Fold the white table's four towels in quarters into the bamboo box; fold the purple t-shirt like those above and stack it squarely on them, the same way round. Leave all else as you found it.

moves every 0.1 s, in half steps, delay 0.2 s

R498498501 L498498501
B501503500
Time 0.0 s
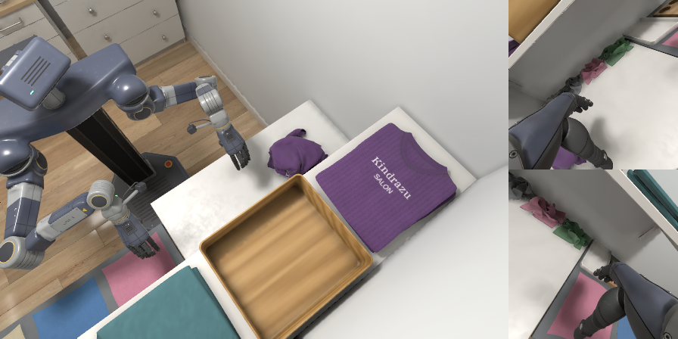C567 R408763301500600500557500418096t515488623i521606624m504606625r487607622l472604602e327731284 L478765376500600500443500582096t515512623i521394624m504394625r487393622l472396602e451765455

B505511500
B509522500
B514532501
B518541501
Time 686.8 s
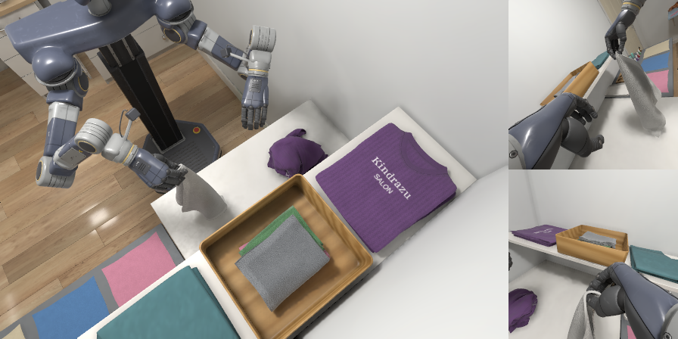C567 R447700335547586521564483425000t516543623i521556625m504555624r488551622l472553609e348712342 L497708381494595469517532593032t515476624i521429625m504429625r488429622l472427609e498737455

R500470502487486511500 L495524513498508501500t500502500i500499500m501500500r500501500l500501500
R500478502492490508500 L496518509498506501500t500501500i500501500m500501500
R498488501495494505500 L497510505
R498494501 L497504503t500501500i500501500
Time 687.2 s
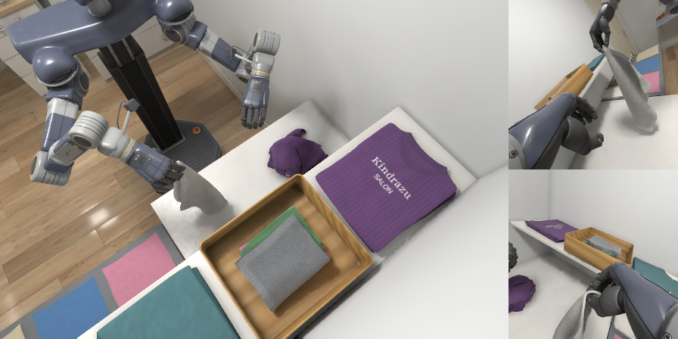C567 R448693335536592516574482435000t516543623i521556625m504555624r488551622l472553609e352704341 L496714384491594467523534591029t515474624i521430625m504430625r488430622l472428609e496743457

hold
R498498501500500500500
hold
hold
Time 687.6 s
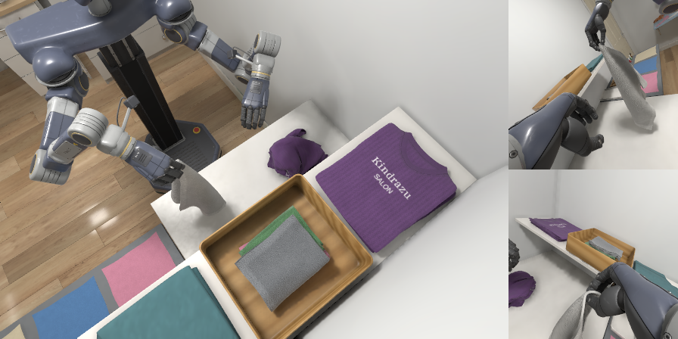C567 R447692335535593515575483436000t516543623i521556625m504555624r488551622l472553609e352703341 L496715384491594466524535591030t515476624i521431625m504431625r488430622l472428609e496743458

hold
hold
L496498501
hold
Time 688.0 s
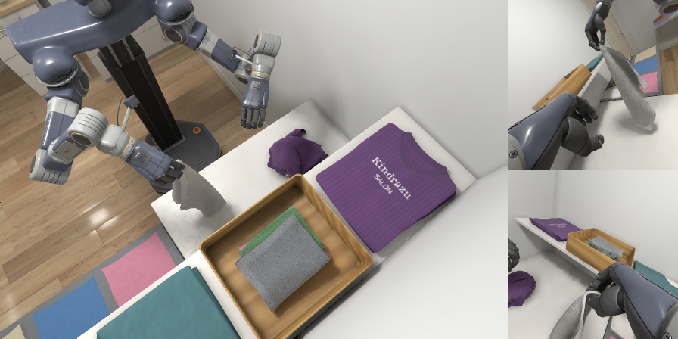C567 R447692335534593515575483436000t516543623i521556625m504555624r488551622l472553609e352703341 L496715384491594467524535591030t515476624i521431625m504431625r488430622l472428609e496743458

hold
hold
hold
hold
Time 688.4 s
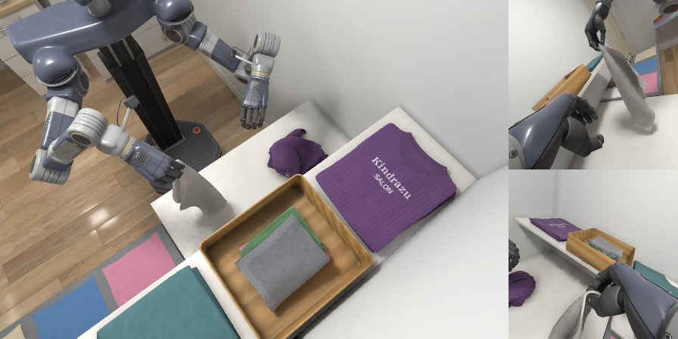C567 R447692335534593515575483436000t516543623i521556625m504555624r488551622l472553609e352703341 L496715384491594467524535591030t515476624i521431625m504431625r488430622l472428609e496743458

hold
hold
hold
hold
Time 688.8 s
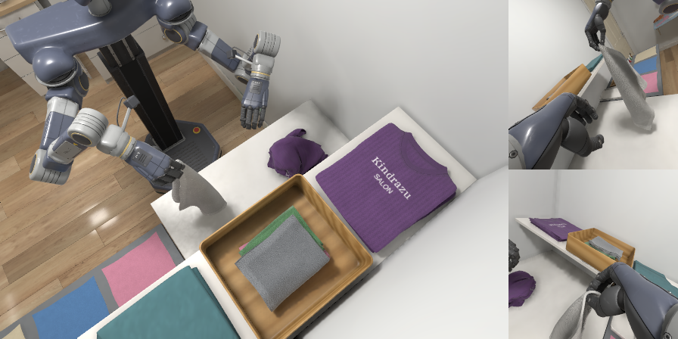C567 R447692335534593515575483436000t516543623i521556625m504555624r488551622l472553609e352703341 L496715384491594467524535591030t515476624i521431625m504431625r488430622l472428609e496743458

hold
hold
hold
hold
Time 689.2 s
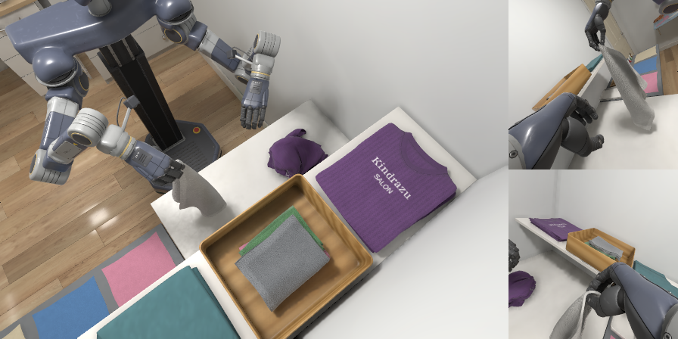C567 R447692335534593515575483436000t516543623i521556625m504555624r488551622l472553609e352703341 L496715384491594467524535591030t515476624i521431625m504431625r488430622l472428609e496743458

hold
hold
hold
hold
hold
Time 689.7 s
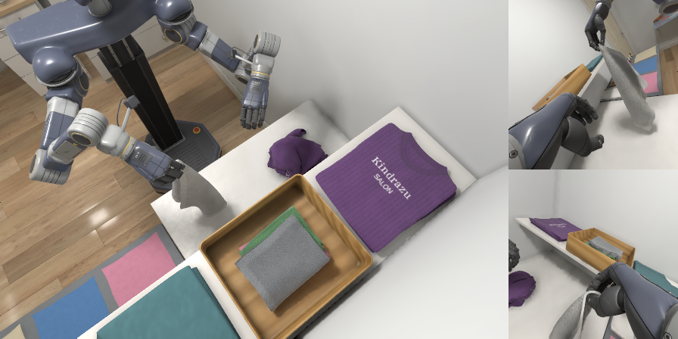C567 R447692335534593515575483436000t516543623i521556625m504555624r488551622l472553609e352703341 L496715384491594467524535591030t515476624i521431625m504431625r488430622l472428609e496743458

hold
hold
hold
hold
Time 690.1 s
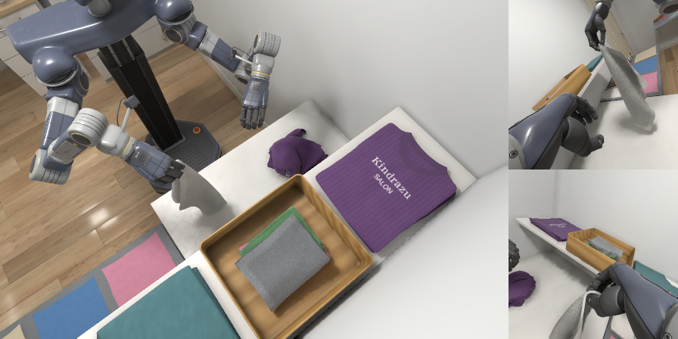C567 R447692335534593515575483436000t516543623i521556625m504555624r488551622l472553609e352703341 L496715384491594467524535591030t515476624i521431625m504431625r488430622l472428609e496743458

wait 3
L496502499501500502500
L493504496502498507500
L485510492503496513500
L481514487502494519500t500499500
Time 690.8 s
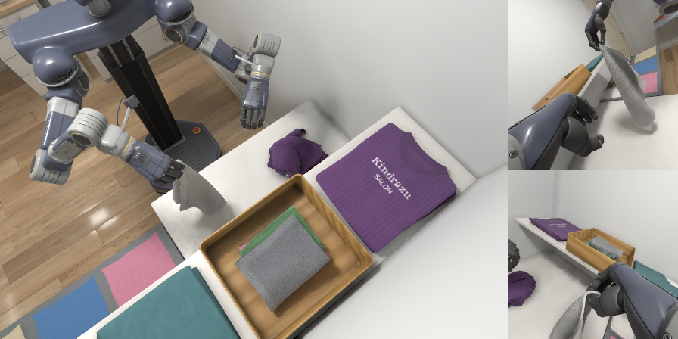C567 R447692335534593515575483436000t516543623i521556625m504555624r488551622l472553609e352703341 L495716384489594467523534591030t515476624i521431625m504431625r488430622l472428609e495743457

L477518484503494523500
L476520482504492526500r500501500l500501500
L474522481505492528500t500495499i500502500m500501500
L473524483505492528500t500499500i500499500m500500501
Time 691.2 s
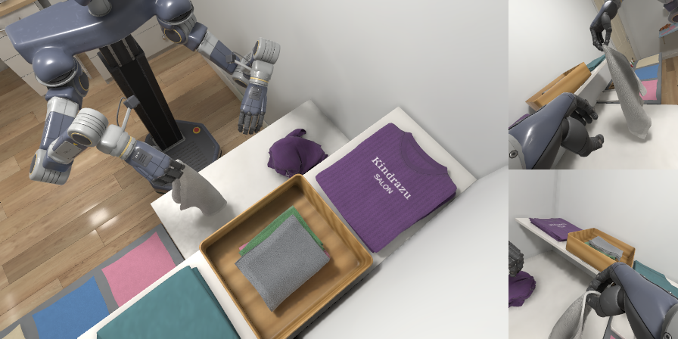C567 R447692335534593515575483436000t516543623i521556625m504555624r488551622l472553609e352703341 L491719381476592469514535593029t515475624i521431625m504431625r488430622l472428609e492748456

L474522481505492528500t500496500i500502500m500501500
L474522481505492528500t500501500i500501500
L474524481505490528500t500502500i500501500
L473524483505490528500
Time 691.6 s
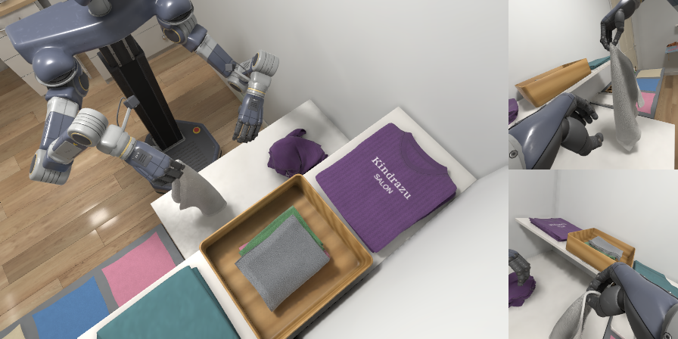C567 R447692335534593515575483436000t516543623i521556625m504555624r488551622l472553609e352703341 L486724377461587470502533594026t515473624i521431625m504431626r488431622l472429609e488752455

L473522483504492528500
L474522481504492526500r500501500l500501500
L474524481506492526500t500495500i500502500m500501500
L473526483505492528500t500501500i500499500m500500501
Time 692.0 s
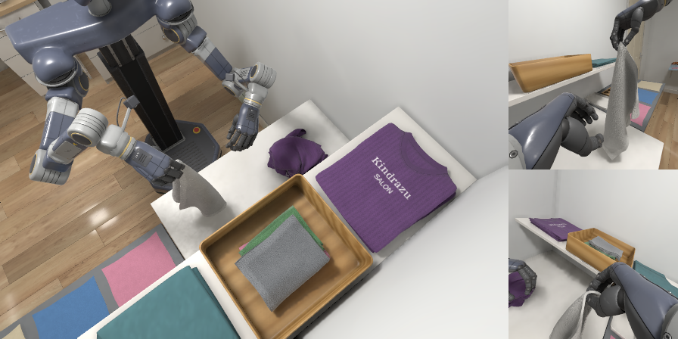C567 R447692335534593515575483436000t516543623i521556625m504555624r488551622l472553609e352703341 L479729371443576470487528595027t515474624i521433625m504432625r488431622l472429609e480759454

L473524483505490528500t500494499i500503499m500502499
L473524483504490528500t500501500i500499500m500501500
L473524483504492528500
L474524481505492528500r500501500l501501500
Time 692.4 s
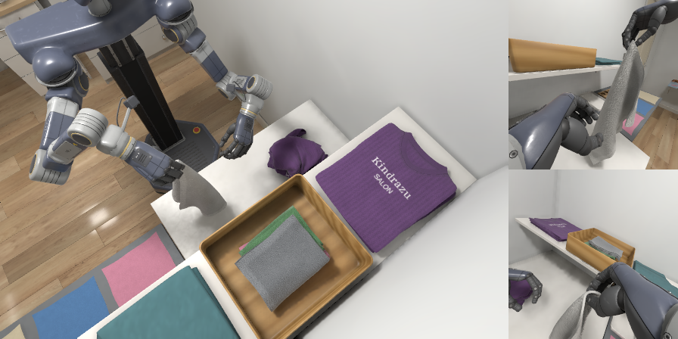C567 R447692335534593515575483436000t516543623i521556625m504555624r488551622l472553609e352703341 L472735367430564468476520595023t515471624i521434625m504433625r488432622l472430609e473764455

L474524481505492528500i500500501
L473526483505492528500i500501500
L471526483505490528500i500501500
L471524483504490528500i500501500
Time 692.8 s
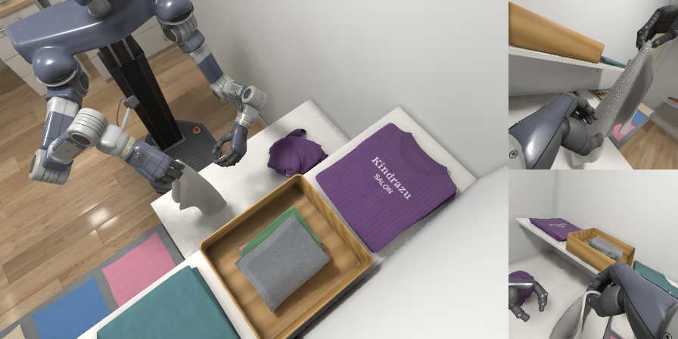C567 R447692335534593515575483436000t516543623i521556625m504555624r488551622l472553609e352703341 L467739363420550466467512594025t515473624i521432625m504433625r488433622l473430609e468767456

L475520486504492524500
L478518488503494521500
L485514492502496515500
L491508496502498509500
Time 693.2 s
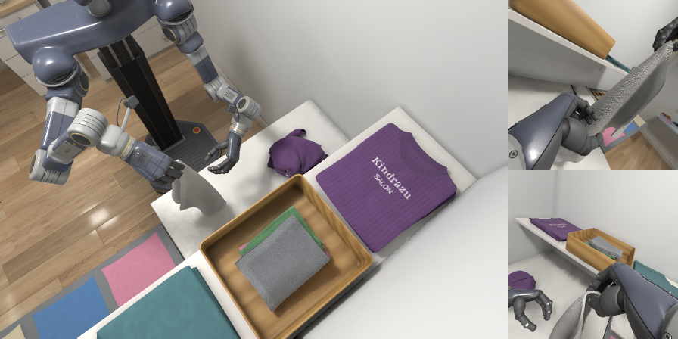C567 R447692335534593515575483436000t516543623i521556625m504555624r488551622l472553609e352703341 L461744358414533462459500591024t515473624i521434626m504433625r488433622l473431609e460772458

hold
hold
hold
hold
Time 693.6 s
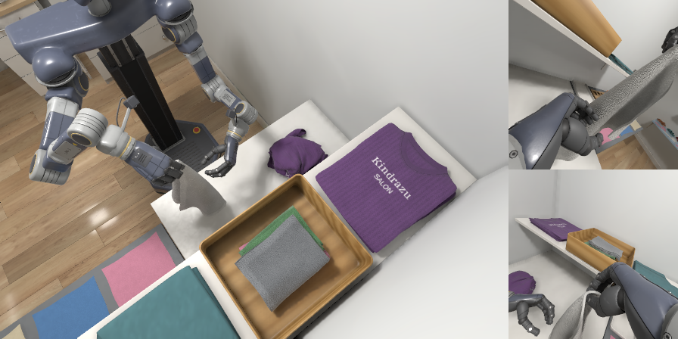C567 R447692335534593515575483436000t516543623i521556625m504555624r488551622l472553609e352703341 L459746357412528461458496591024t515473624i521434626m504433625r488433622l473431609e459772459

L494500501
L488502497
L479502493500502502500
L471504491499502504500i500499500
L464506487499502504500
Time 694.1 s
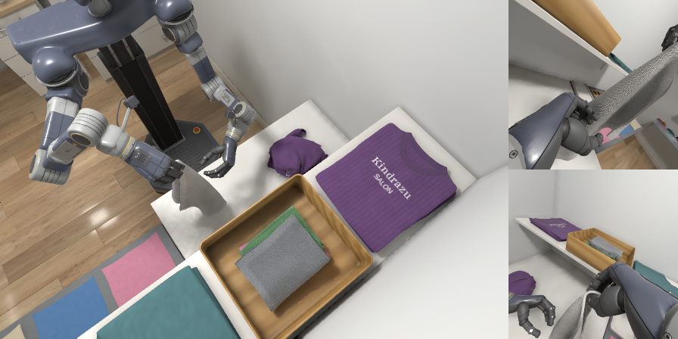C567 R447692335534593515575483436000t516543623i521556625m504555624r488551622l472553609e352703341 L457746355412527461459496591024t515473624i521434626m504433625r488433622l473431609e458773459

L461506484500504502500r500499500
L459508484500504502500e498496500
L460508486499502504500
L460508488
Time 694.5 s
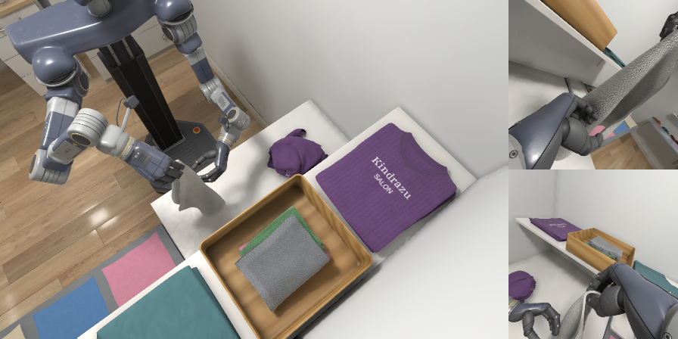C567 R447692335534593515575483436000t516543623i521556625m504555624r488551622l472553609e352703341 L448748352410525463461496592025t515473624i521433626m504433625r488432622l473431609e457773458

L458510488
L464508487
L469506490
L479504495
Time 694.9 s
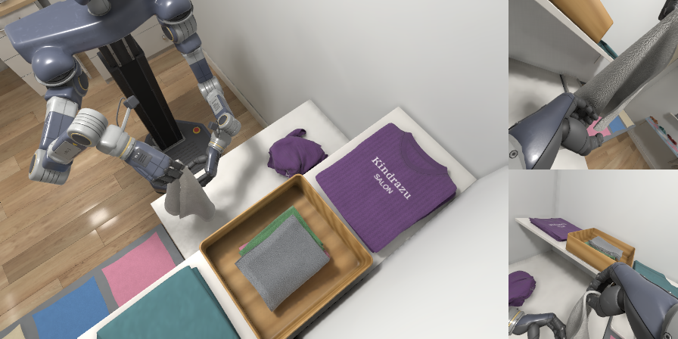C567 R447693335534593515575483436000t516543623i521556625m504555624r488551622l472553609e352703341 L440750348410524464461495592025t515473624i521433626m504433625r488432622l473431609e454773458

L486502499
L494502501
hold
hold
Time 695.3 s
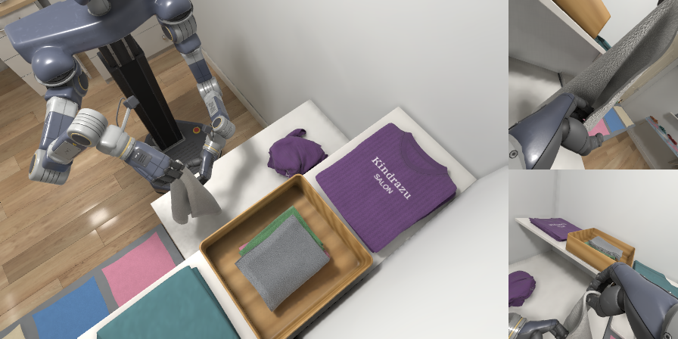C567 R447692335534593515575483436000t516543623i521556625m504555624r488551622l472553609e352703341 L436751347410524464461495592025t515473624i521433626m504433625r488432622l473431609e453773458

Lt500498501i500503500m500502500r500503500l500502500
Lt500496499i500504499m500502499r500507500l500507500
Lt500498500i500502500m500502500r500502500l500502500
hold
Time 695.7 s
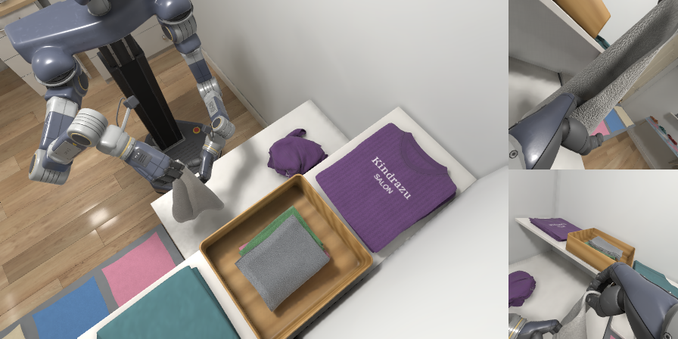C567 R447692335534593515575483436000t516543623i521556625m504555624r488551622l472553609e352703341 L436751347410524463461495592021t515471624i521435625m504435625r488435622l473433609e453773458

Lt500499500i500502500m500503500r500501500l499500500
L500498502t501494499i500504499m500502500r500505500l500505500
Lt501486496i500508498m500504499r500506500
Lt502480493i500511496m500505498l500505500
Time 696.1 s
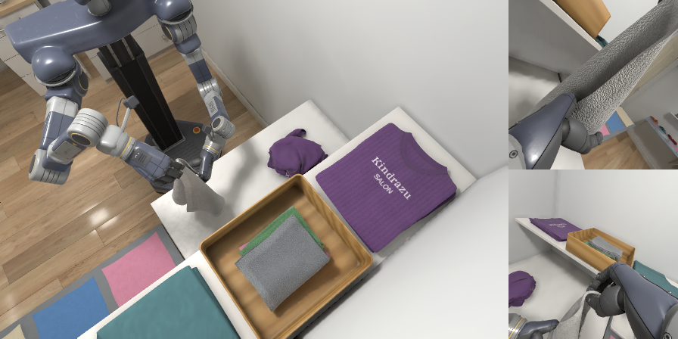C567 R447692335534593515575483436000t516543623i521556625m504555624r488551622l472553609e352703341 L436751347410524463461495592018t515470624i521437625m504437625r488436622l472434609e453773458

Lm500505498r500503500
Lt501489496i499507498l500502500
Lr500502500
Li499508498m500502500l500501500
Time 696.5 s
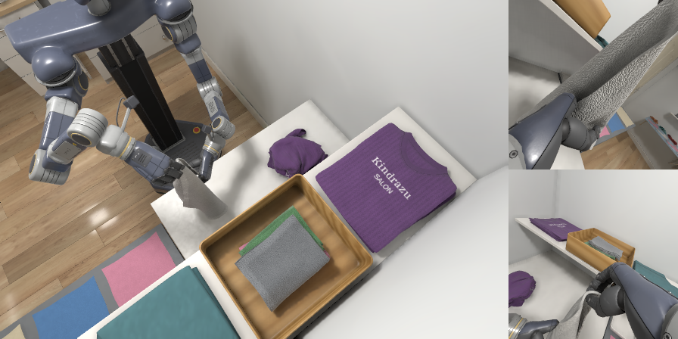C567 R447692335534593515575483436000t516543623i521556625m504555624r488551622l472553609e352703341 L436751347410524463461495592002t516459621i521442624m504442623r488442622l472440609e453773458

Lt501488496i500509498m500503500r500502500l500502500
Li500509497
Lt501487495i500510497m500503499r500502500l500502500
Lt501486495i499511497m500504499r500502500l500502500
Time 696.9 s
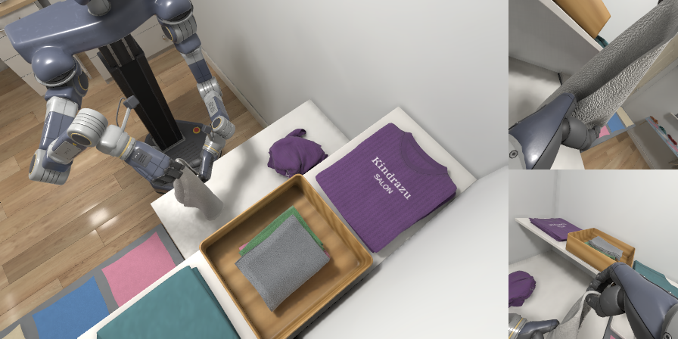C567 R447692335534593515575483436000t516543623i521556625m504555624r488551622l472553609e352703341 L436751347410524463461495592001t516459622i521442625m504443624r488444622l472442609e453773458

Ll500502500
Li499512496r500502500l500502500
Lt501484494m500504499r500502500l500502500
Li500513496
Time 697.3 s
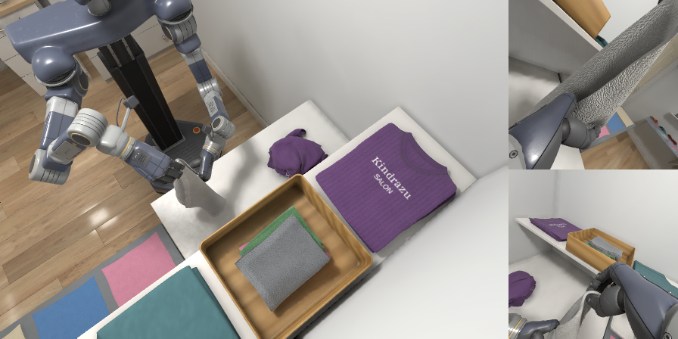C567 R447692335534593515575483436000t516543623i521556625m504555624r488551622l472553609e352703341 L436751347410524463461495592001t516459623i521442626m504444624r488446622l472445609e453773458

Lr500502499
Li499514495m501505498l500502500
Lt501483493r500502500
hold
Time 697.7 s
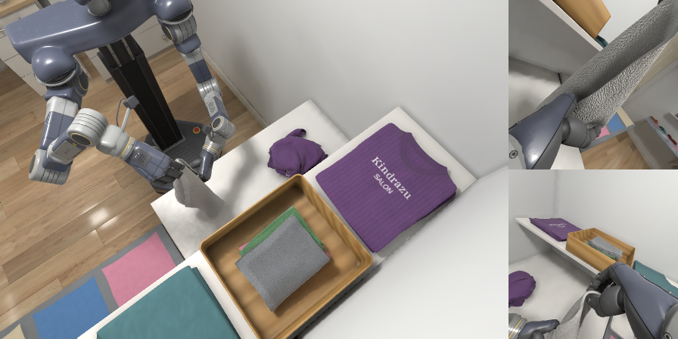C567 R447692335534593515575483436000t516543623i521556625m504555624r488551622l472553609e352703341 L436751347410524463461495592000t516459623i521443626m504445625r488449621l472446609e453773458

hold
hold
hold
hold
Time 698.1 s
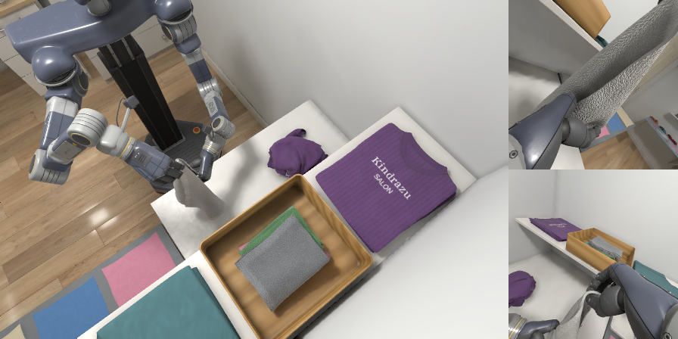C567 R447692335534593515575483436000t516543623i521556625m504555624r488551622l472553609e352703341 L436751347410524463461495592000t516459623i521442626m504445625r488450622l472448609e453773458

hold
hold
hold
hold
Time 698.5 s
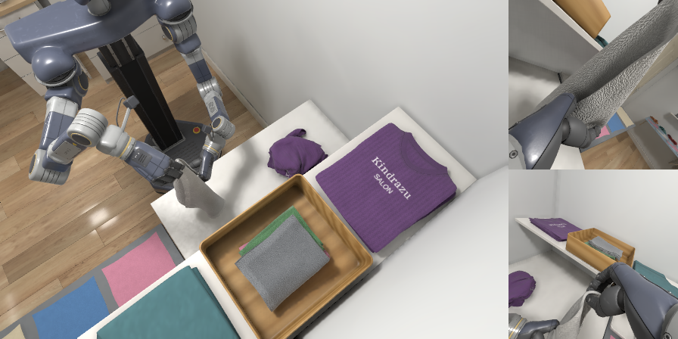C567 R447692335534593515575483436000t516543623i521556625m504555624r488551622l472553609e352703341 L436751347410524463461495592000t516459623i521442626m504445625r488450622l472448609e453773458

hold
hold
R498500500 L507496506499500496500
R499500498 L514492510500502492500
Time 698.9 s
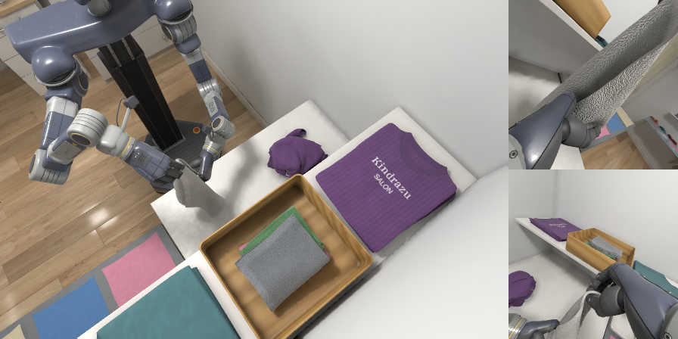C567 R447692335534593515575483436000t516543623i521556625m504555624r488551622l472553609e352703341 L436751347410524463461495592000t516459623i521442626m504445625r488450622l472448609e453773458

R498502493498500500500 L527486515499502485500
R497504489499500498500 L540480520501500480500
R494506484499500498500 L550474525500500475500
R494506484497500497500 L553470525501502471500
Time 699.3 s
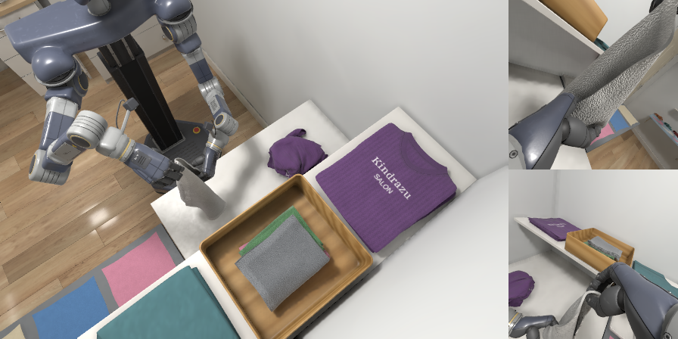C567 R447693333535592515575482437000t516543623i521556625m504555624r488551622l472553609e351705341 L443749350413533464461499592000t516459623i521442626m504445625r488450622l472448609e456772457

R494506484497500497500 L554470524501502469500
R496508484497500497500 L552468521501502469500
R496508484499500498500 L549468518501502471500
R495508486499500498500 L548466516501502471500
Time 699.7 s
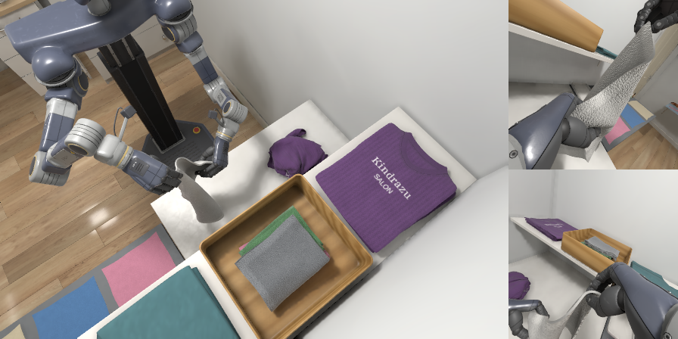C567 R446695329537592513575479437000t516543623i521556625m504555624r488551622l472553609e350707341 L455743355422552465463507593000t516459623i520442626m504445625r488450622l472448609e464768454

R495508486497500497500 L544466513501502469500
R497510489497500497500 L541466510501500469500
R497510489497500497500 L539466508501496471500
R498508489497500497500 L536464505501494471500
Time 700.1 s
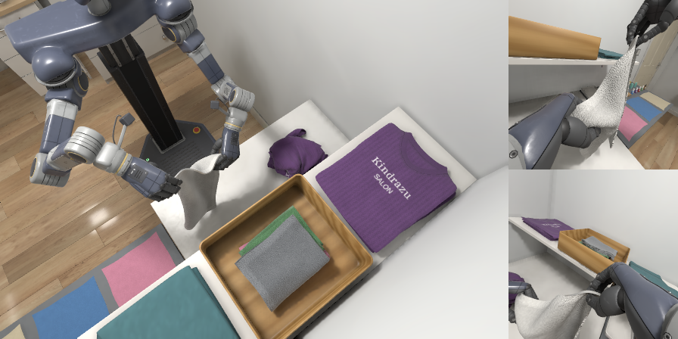C567 R445697325539591512574477437000t516543623i521556625m504555624r488551622l472553609e348709342 L464738357434567467466513593000t516459623i520442626m504445625r488450622l472448609e471764451

R498510489499500498500 L536462503501494469500
R498510489499500496500 L537462501501494471500
R498510489497500495500 L537464499503492472500
R497510489497500497500 L535462498503492470500e536458486
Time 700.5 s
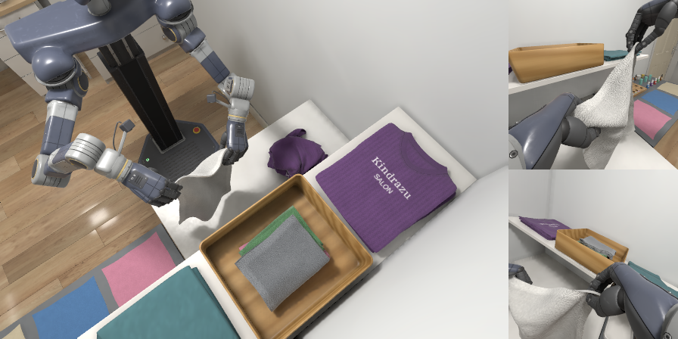C567 R445700322541591510574473438000t516543623i521556625m504555624r488551622l472553609e347713342 L475729358455582465465520592000t516459623i520442626m504445625r488450622l472448609e481755447

R497510489497500497500 L534460496501494471500e534456488
R498510491497500497500 L534460494501494471500
R500512492497500497500 L533460492501492471500
R500512492e493510502 L531460489503492472500
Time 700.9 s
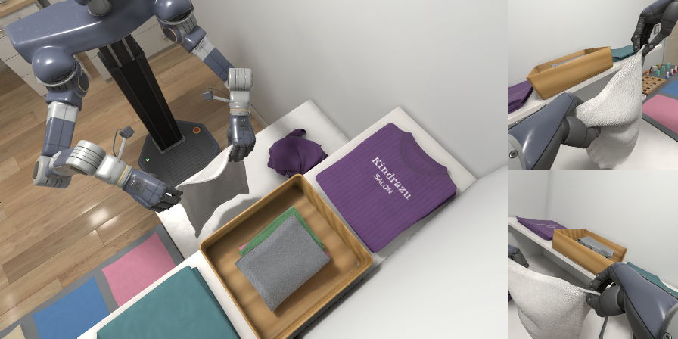C567 R445702319543590508573470438000t516543623i521556625m504555624r488551622l472553609e346717343 L484721356476591465466526590000t516459623i520442626m504445625r488450622l472448609e488745444

R500512492499500498500e493510502 L530458487503494470500
R499512494497500497500 L528458486501494471500
R499512494497500497500 L524462485500494473500m500505498
R499510496 L520466486501494478500
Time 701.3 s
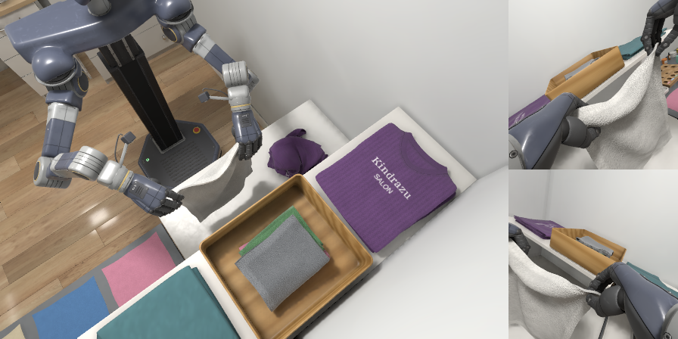C567 R446706317545589506572468439000t516543623i521557625m504555624r488551622l472553609e345719343 L492713353498594467467531589000t516459623i520442626m504445625r488450622l472448609e492735440

R499506498499500498500 L513476491500496484500
R500504500 L505486495498498489500
L502494499
hold
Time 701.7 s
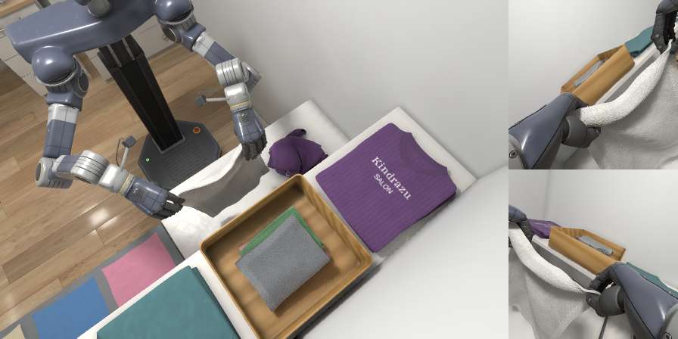C567 R446707315547588506572466439000t516543623i521557625m504555624r488551622l472553609e344721344 L496708351511594467469534588000t516459623i520442626m504445625r488450622l472448609e494730438

hold
hold
hold
hold
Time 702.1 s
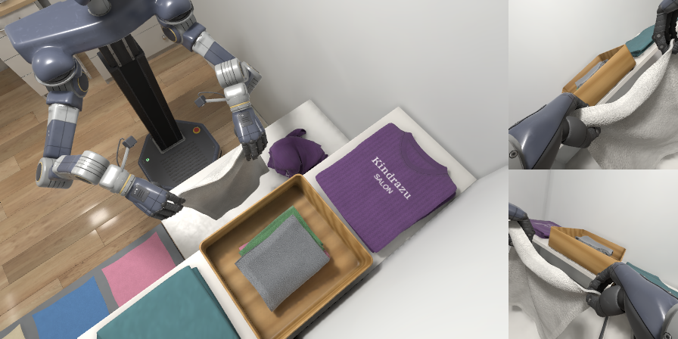C567 R446708315547588505572466439000t516543623i521557625m504555624r488551622l472553609e344721344 L496707351512594467469535588000t516459623i520442626m504445625r488450622l472448609e494729438

hold
hold
hold
hold
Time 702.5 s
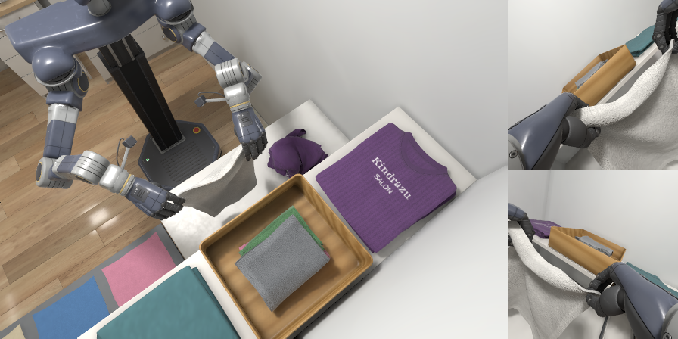C567 R446708315547588505572466439000t516543623i521557625m504555624r488551622l472553609e344721344 L496707351512594467469535588000t516459623i520442626m504445625r488450622l472448609e494729438

hold
hold
hold
hold
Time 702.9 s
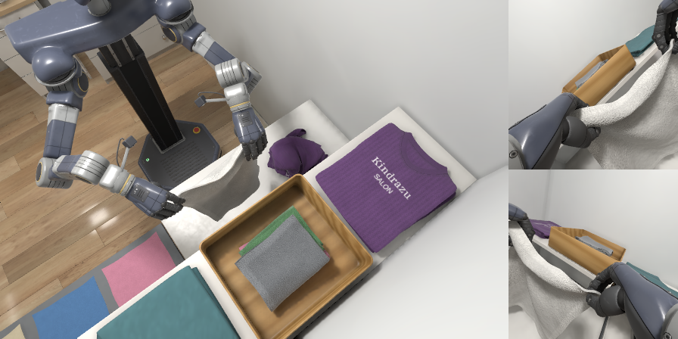C567 R446708315547588505572466439000t516543623i521557625m504555624r488551622l472553609e344721344 L496707351512594467469535588000t516459623i520442626m504445625r488450622l472448609e494729438

hold
hold
hold
hold
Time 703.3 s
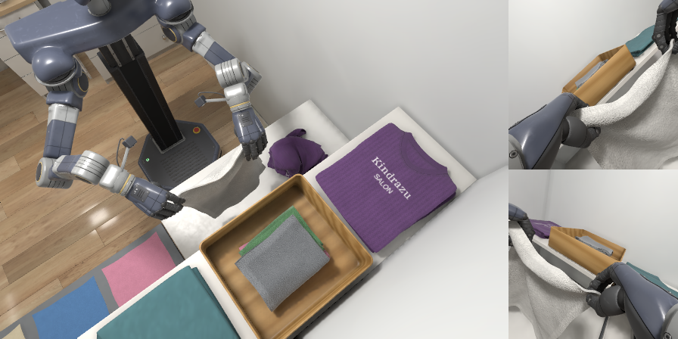C567 R446708315547588505572466439000t516543623i521557625m504555624r488551622l472553609e344721344 L496707351512594467469535588000t516459623i520442626m504445625r488450622l472448609e494729438

hold
hold
hold
hold
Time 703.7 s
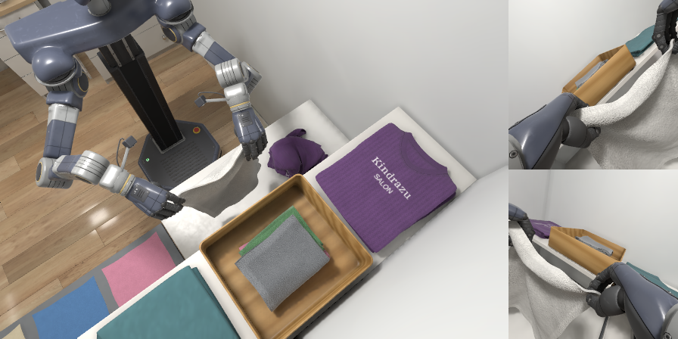C567 R446708315547588505572466439000t516543623i521557625m504555624r488551622l472553609e344721344 L496707351512594467469535588000t516459623i520442626m504445625r488450622l472448609e494729438

hold
hold
hold
R498500501 L500502502502498500500
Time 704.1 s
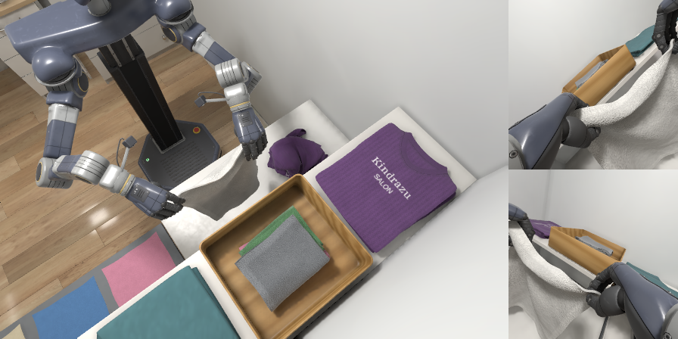C567 R446708315547588505572466439000t516543623i521557625m504555624r488551622l472553609e344721344 L496707351512594467469535588000t516459623i520442626m504445625r488450622l472448609e494729438

L500506502
R498502501501502502500 L501514504502498500500
R496504501501504504500 L501522504502498500500
R496504501501504504500 L503528505503498503500i500514495
